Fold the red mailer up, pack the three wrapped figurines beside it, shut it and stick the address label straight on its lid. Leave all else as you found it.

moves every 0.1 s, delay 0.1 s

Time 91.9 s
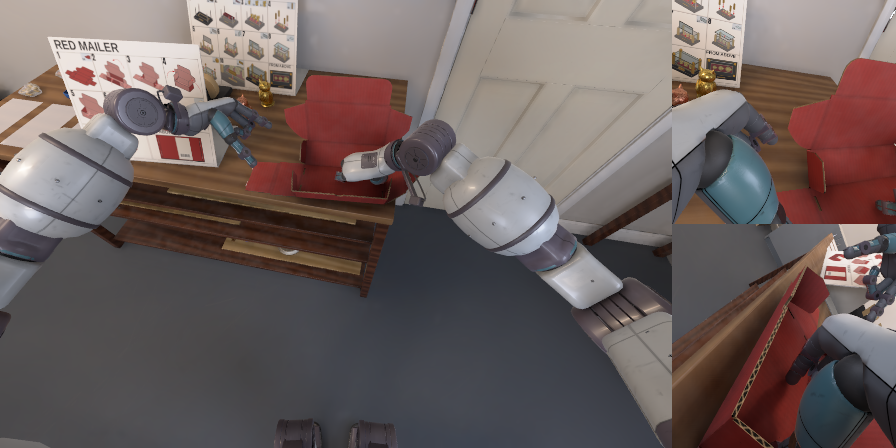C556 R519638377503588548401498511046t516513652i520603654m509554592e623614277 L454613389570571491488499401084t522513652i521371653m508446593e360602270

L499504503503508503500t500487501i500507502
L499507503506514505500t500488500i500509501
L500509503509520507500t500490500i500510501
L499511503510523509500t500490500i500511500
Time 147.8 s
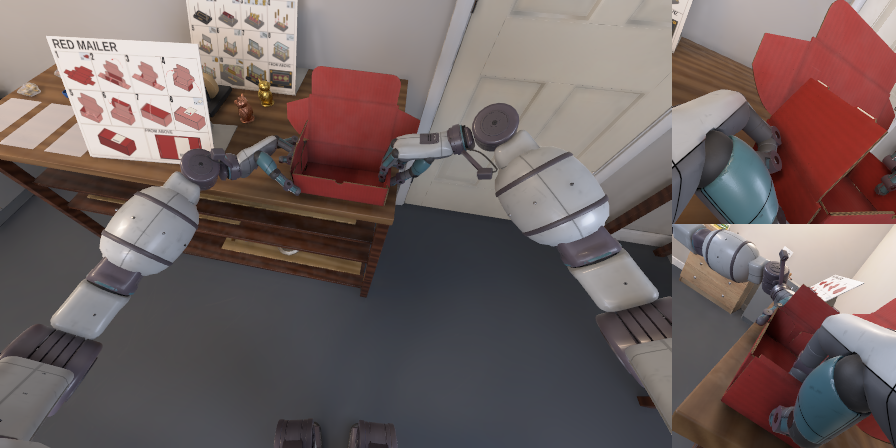C557 R537630371463593507409463516000t522546652i524572655m509556579e629614269 L480632383589543484478510403090t524517650i528449587m510363653e381626263

R500500500 L500500500i502506498m498504502
Li502505498m501503501
Li501504497m503500500
Li500501497m505498499
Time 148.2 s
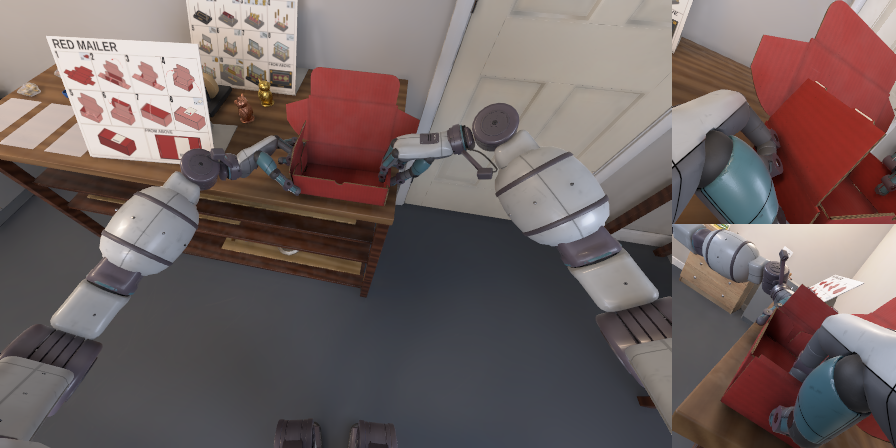C557 R537630371463593507409463516000t522546652i524572655m509556579e629614269 L480632383589543484478510403086t524517650i531456586m509366655e381626263

Li498497498m506497498
Li498495501m505496497
Li498494502m500498499
Li499495502m496500500
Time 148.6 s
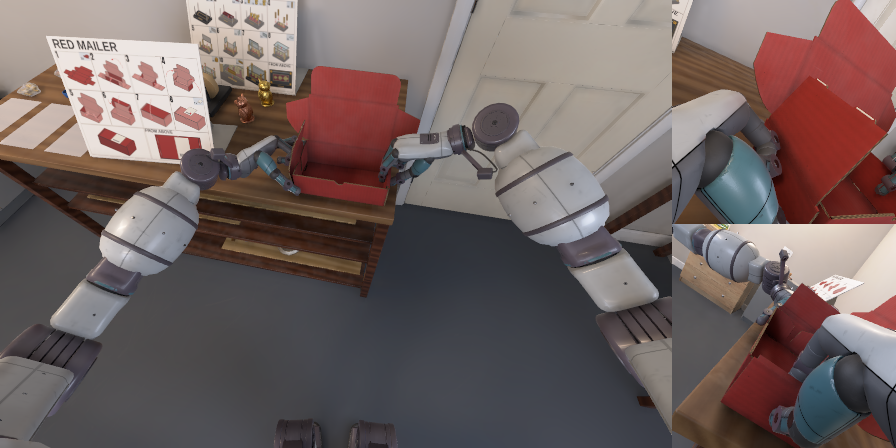C557 R537630371463593507409463516000t522546653i524572655m509556579e629614269 L480632383589543484478509403089t524517650i529453584m515362652e381626263

R499501500 Li500496503m492503502
R499504500 Li501500504m492506503
R500506500 Li502503502m493508503
R500507500 Li502505499m498507502
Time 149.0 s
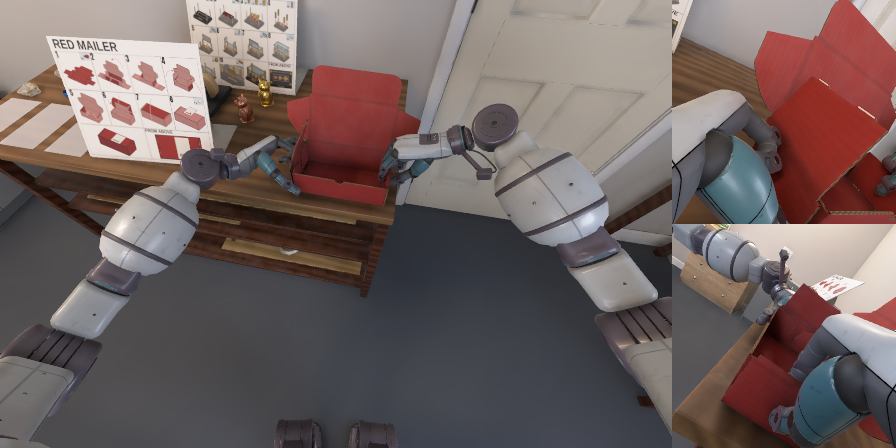C557 R537631371463593507409463516000t522546652i524572655m509556579e629614269 L480632383589543484478510403089t524517650i529450588m506364655e381626263

R500509500 Li502506498m503504501
R500512500 Li501505497m508501499
R500514500 Li500503496m508499498
R500517500 Li498499496m508497497
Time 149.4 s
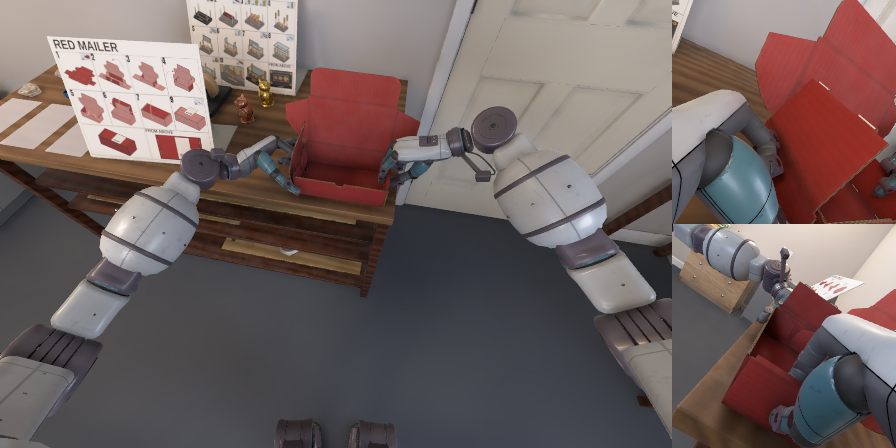C556 R537632372463593508409462516000t522547652i524572655m509556578e629615269 L480632384589543484478510403085t524517650i531456585m510365655e381626263

R499518500 Li498496499m507496497
R499518500 Li498494502m503496498
Li498495502m497498500
Li499496503m494501502
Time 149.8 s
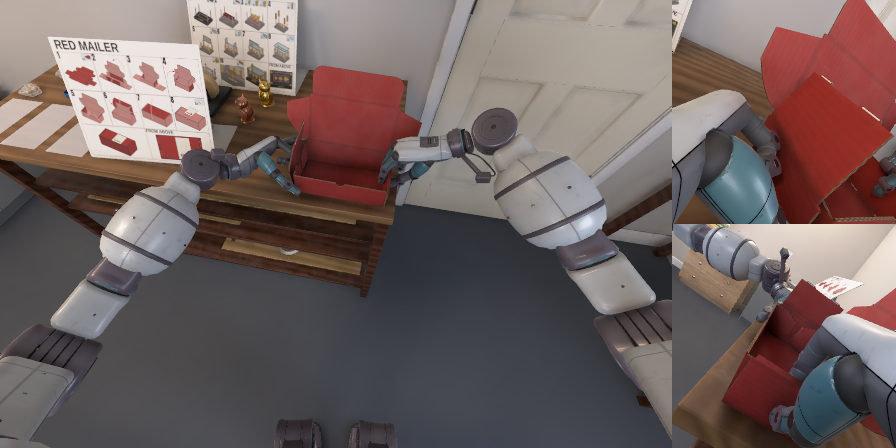C556 R538632372463592508409462516000t522547652i524572655m509557578e629615269 L480632384589543484478510403090t524517650i529452584m516361651e381626264

Li500498505m495503502
Li502501505
Li502503502
Lt499487503i502501494m495508501
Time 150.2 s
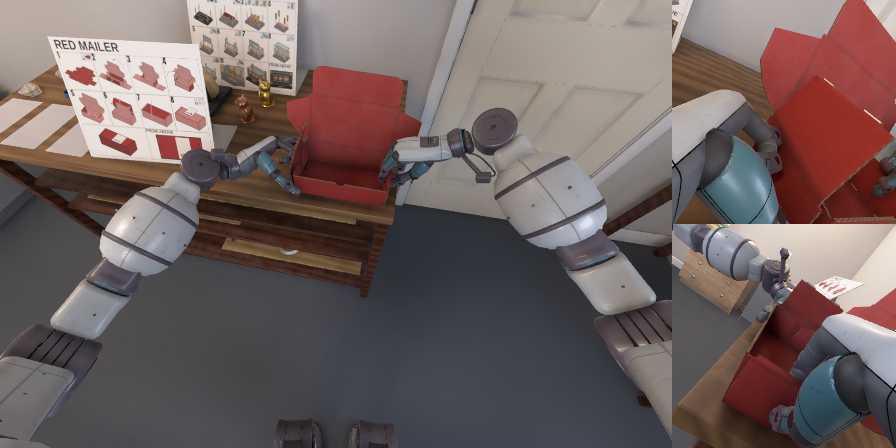C556 R538632372463592508409462516000t522547652i524572655m509557578e629615269 L480631384589543484478510403089t524517650i529451589m511363653e381626264

Li502501493m494511502
Lt500486503i502501493m493513502
Lt500483503i500500493m494514502
Lt501477504i499498496m495514502
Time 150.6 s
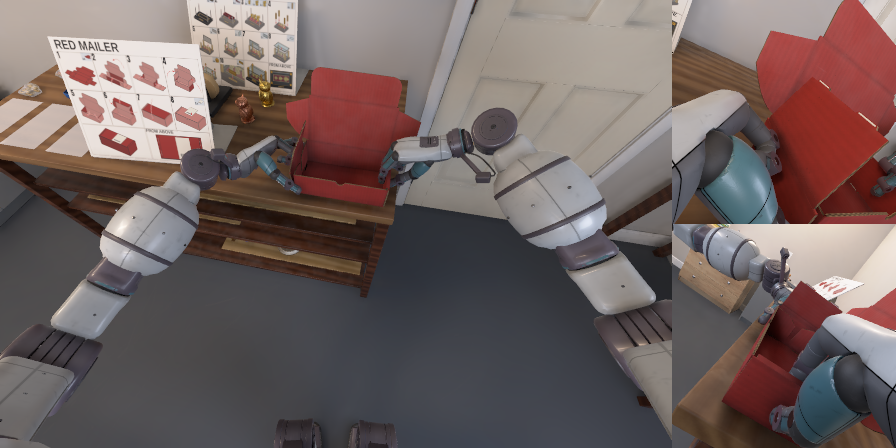C556 R538632372463592508409462516000t522547652i524573655m509557579e629615269 L480631384589543484477510403081t521510652i532452581m505365654e382626264

Lt501475503i498497500m498514502
Lt502475503i499498503m501514502
Lt502474502m504514502
Li500500502m506514502
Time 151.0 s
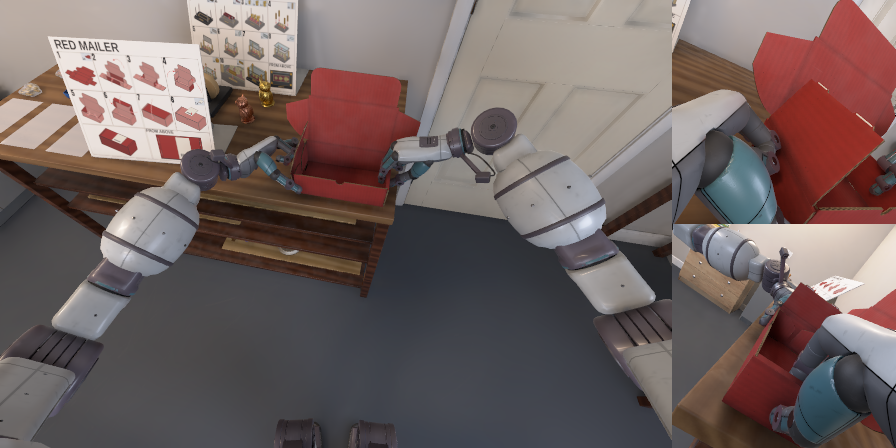C556 R538632372463592508409462516000t522547652i524573655m509557579e629615270 L480631383589543483477511403079t521506653i530450580m503363653e382626264

hold
hold
R499512500
R499507500
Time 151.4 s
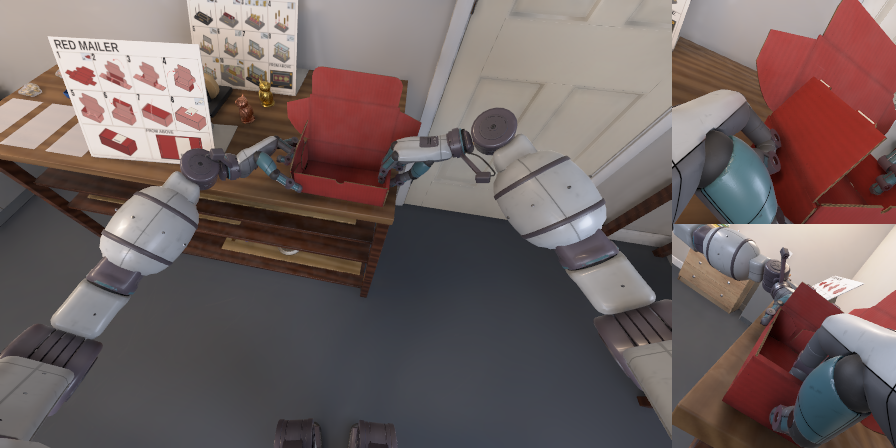C556 R538632372463592508409462516000t522548652i524573655m509557579e629615270 L480631383589543483477510403078t522504653i530450581m507361653e381626264

R499502500
R499498500
R499497500
hold
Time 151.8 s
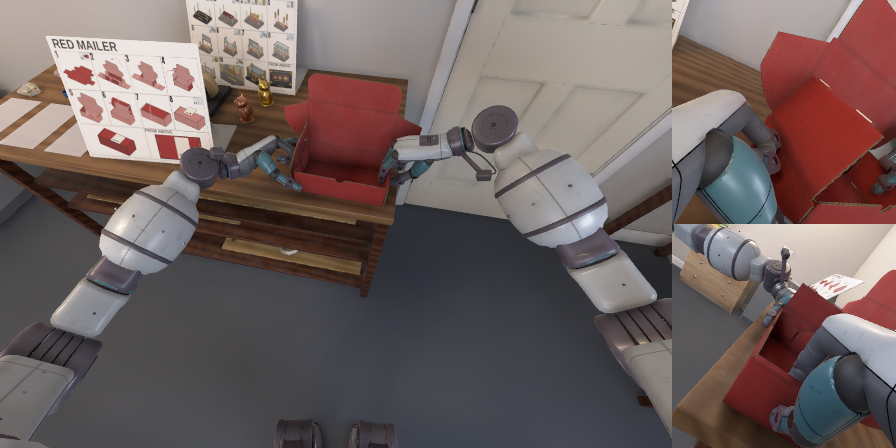C557 R537631371463593507409463517000t522547652i524573655m509556579e629614269 L480632383588543482476509403075t521501653i530450581m508362653e381626263

hold
hold
hold
R499504499
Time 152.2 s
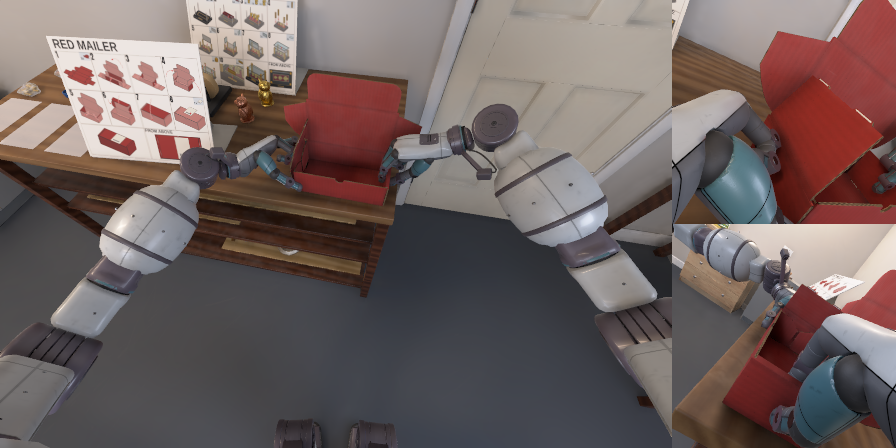C557 R537631371463593507409463517000t522547652i524573655m509556579e629614269 L480631383588543482476509403075t521501653i530450581m508362653e381626263

R499507499
R499509499
R499512499
R499515499
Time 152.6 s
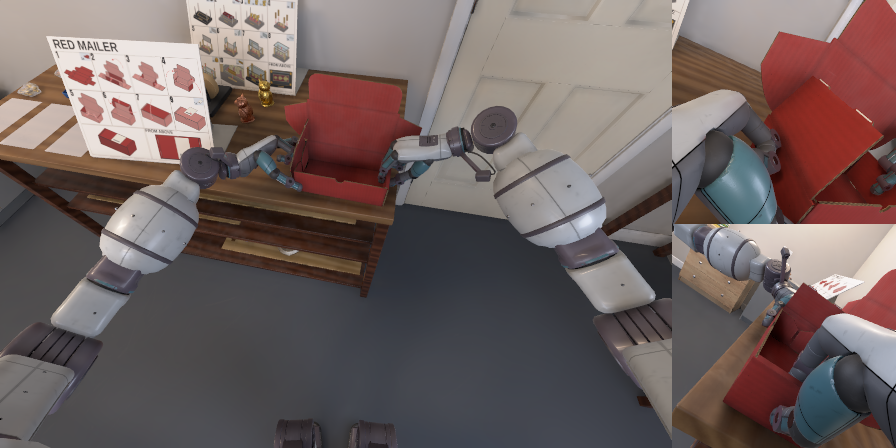C556 R537632372463593508409462516000t522547652i524573655m509556579e629615269 L480631383588543482476509403075t521501653i530450581m508362653e381626264

R499518499
R499522499
R499525499
R499528499
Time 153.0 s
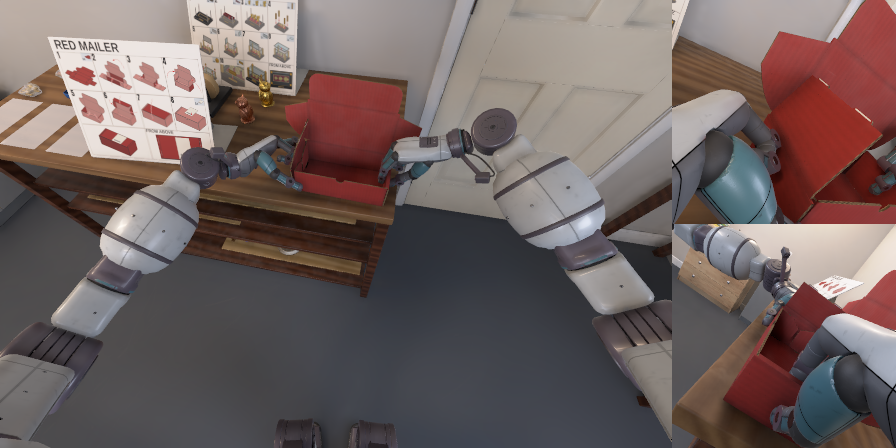C556 R538633373463592509409462516000t522548652i524573655m509557578e629615269 L480631384588543482476509403074t521500653i530450581m508361653e381626265

R499530499
hold
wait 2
R499526500t501512496i503484494m500497502 Lt496505500
R499521500t502519492i504477490 Lt496503500
